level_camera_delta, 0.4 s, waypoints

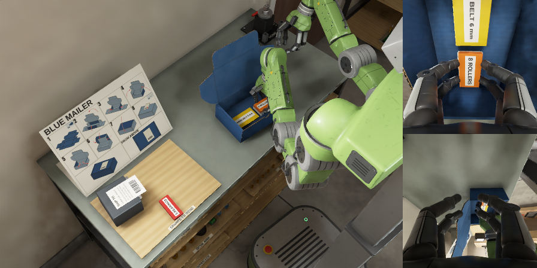R 336 1148 1185, -31 93 -22, 60 1 -80, 29, tips 18 -23 147, 18 23 146, -18 23 146, -18 -23 147. L 254 1302 1018, 0 100 0, -59 0 81, 36, tips 19 26 146, 18 -26 146, -18 -26 146, -18 26 146. Base. Camera 1338, 0 83 55, 100 0 0

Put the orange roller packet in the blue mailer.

R500500500500500500501t500500499i500501499m500500501r500500499 L498500499500500500498t500501500i500499500m500499500r500501500 B500500500
